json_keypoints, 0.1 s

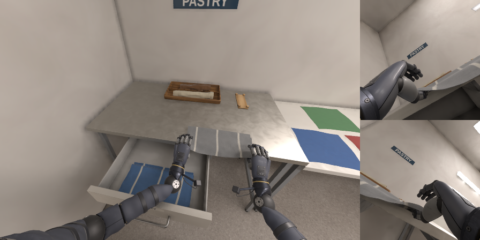R 615 -235 891, 94 4 -34, 34 2 94, 38, tips 15 20 124, 21 73 126, 4 73 125, -13 74 122, -28 76 109. L 617 64 891, 94 -10 -34, -34 4 -94, 39, tips 15 -20 124, 21 -73 125, 4 -74 125, -12 -74 122, -28 -76 110. Base. Head 11 40. Camera 133 17 1450, 75 15 -64, 20 -98 0
{"right": {"points": [502.8, -238.9, 932.6, 605.4, -235.1, 864.1, 625.3, -234.0, 918.4], "thumb": [15.0, 20.4, 124.3], "index": [20.8, 73.2, 125.8], "middle": [3.8, 73.4, 125.3], "ring": [-12.5, 74.2, 121.6], "little": [-27.5, 76.0, 109.4]}, "left": {"points": [504.4, 75.8, 931.7, 606.8, 65.1, 863.6, 626.5, 62.6, 918.6], "thumb": [15.0, -20.1, 124.1], "index": [20.9, -73.4, 125.4], "middle": [4.3, -73.9, 125.0], "ring": [-12.1, -73.7, 121.7], "little": [-27.9, -76.0, 109.6]}, "base": [0.0, 0.0, 0.000], "head": [0.200, 0.699]}

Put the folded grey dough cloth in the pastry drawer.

{"right": {"points": [504.9, -238.6, 924.4, 609.2, -234.7, 860.7, 625.6, -233.7, 905.5], "thumb": [14.9, 24.6, 124.3], "index": [20.8, 66.2, 125.8], "middle": [3.8, 68.4, 125.3], "ring": [-12.5, 69.2, 121.6], "little": [-27.5, 72.8, 109.4]}, "left": {"points": [506.5, 76.1, 923.6, 610.3, 65.3, 859.4, 627.2, 63.1, 906.6], "thumb": [14.9, -24.3, 124.1], "index": [20.9, -68.4, 125.4], "middle": [4.3, -70.6, 125.0], "ring": [-12.1, -68.7, 121.7], "little": [-27.9, -72.8, 109.6]}, "head": [0.198, 0.700]}
